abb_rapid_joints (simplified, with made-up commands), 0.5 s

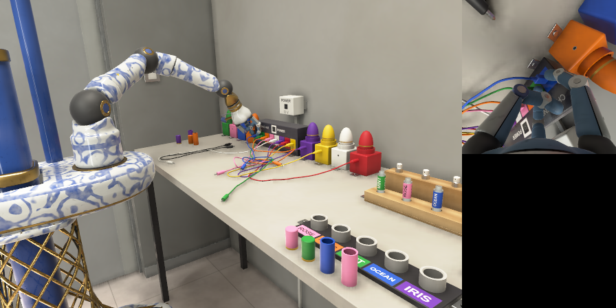R joints -45 63 -52 80 -113 -33 150, 726 153 55, 53 1 -85, 85 7 53, 30, tips 0 28 102, 17 9 147, -19 9 146. Torso joints 554. Base. Camera -63 -1060 360, 47 85 -26, 86 -50 -7
MoveAbsJ [-45.3,62.8,-51.7,79.6,-112.6,-32.7,149.9], v10, fine, tool0;
g_MoveTo 30.1;
Set_thumb [0.0,28.1,102.5];
Set_index [17.5,8.9,146.6];
Set_middle [-19.5,9.1,145.7];
Set_torso [553.6];
Set_base [0.0,0.0,0.0];

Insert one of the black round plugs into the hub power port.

MoveAbsJ [-56.7,55.8,-52.3,90.0,-115.4,-35.5,148.4], v300, fine, tool0;
g_MoveTo 28.9;
Set_index [16.5,9.9,146.7];
Set_middle [-17.4,8.9,146.1];
Set_base [0.1,0.0,0.0];
